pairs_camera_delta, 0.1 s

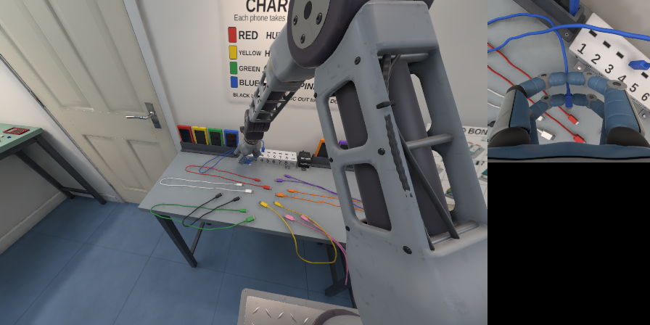R 10 -18 767, -14 49 86, 89 -32 32, 0, tips 19 -9 130, 18 5 130, -18 12 129, -18 -12 130. Base. Head 9 42. Camera 1415, 0 -74 -67

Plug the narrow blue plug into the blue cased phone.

position x=-16 y=-46 z=-11 rotation rx=+13.3 ry=+0.6 rz=+7.5 thumb thumb_x=+0 thumb_y=+14 thumb_z=-10 index index_x=+0 index_y=-22 index_z=-16 middle middle_x=+0 middle_y=-20 middle_z=-13 ring ring_x=+0 ring_y=+20 ring_z=-14 | base forward=+0 left=+0 turn_left=+0.0 | head pan=-0.1 tilt=+0.0
